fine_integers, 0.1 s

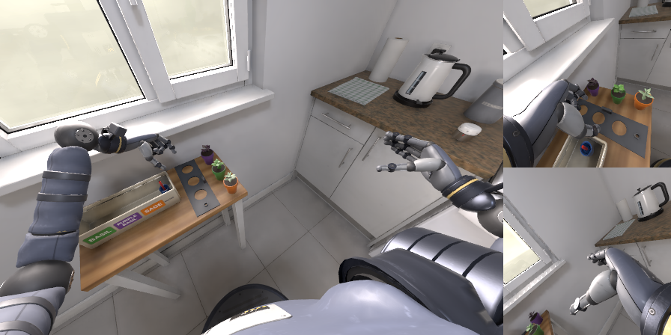R 307 -465 295, 78 56 -26, 61 -76 20, 96, tips 15 -12 123, 21 106 124, 4 106 125, -13 107 122, -28 104 102. L 604 104 183, -18 -40 -90, -86 50 -5, 39, tips 15 -9 125, 15 -84 125, 6 -44 74, -10 -40 66, -22 -39 60. Base. Camera 124 -27 590, 63 -23 -75, -34 -94 0
30719,-46484,29471,-21141,-9337,-17367,9600,1492,-1202,12307,2112,10563,12425,394,10632,12533,-1256,10667,12163,-2815,10435,10223,60449,10442,18298,13598,-23973,3732,3948,1536,-941,12458,1544,-8413,12512,640,-4363,7418,-986,-4037,6612,-2151,-3891,5985,0,0,0

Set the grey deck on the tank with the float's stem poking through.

30708,-46472,29484,-21137,-9344,-17368,9600,1492,-1200,12307,2112,10562,12425,393,10631,12533,-1256,10666,12164,-2815,10434,10224,60780,8834,18357,12039,-25351,3214,3914,1533,-1019,12456,1557,-8436,12553,642,-4365,7429,-988,-4041,6597,-2131,-3891,5987,0,0,-3
